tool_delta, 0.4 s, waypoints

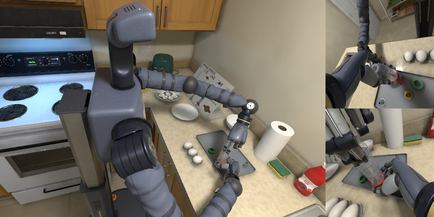R 386 760 564, -29 56 78, 94 0 35, 31, tips 16 15 125, 15 77 125, 6 45 63, -10 43 56, -22 42 51. L 383 647 569, 0 100 -1, 53 1 85, 38, tips 16 -20 124, 24 -73 125, 6 -74 125, -10 -42 56, -22 -42 51. Base. Camera 1719, 5 61 79, 100 -9 0

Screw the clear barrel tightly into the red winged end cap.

R498500501500500500485t498522496i502479496r500500500l501499501 L500501501499500497508t500505500i500495500m500495500r500500500l501501501 B500500500
